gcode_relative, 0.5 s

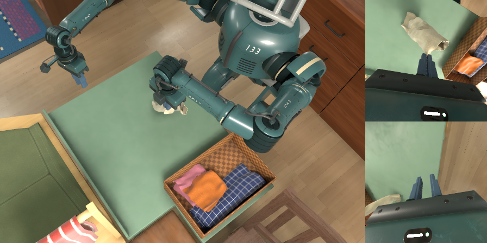R 587 -281 101, 0 26 -97, 25 -93 -25, 20. L 421 17 200, -1 0 -100, -15 99 0, 2. Base. Camera 734 437 1212, -28 -31 -91, -79 61 4

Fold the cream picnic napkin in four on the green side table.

T2 G91 G1 X14.2 Y-29.0 Z49.5 A0.2 B-0.3 C-4.1 S0.0
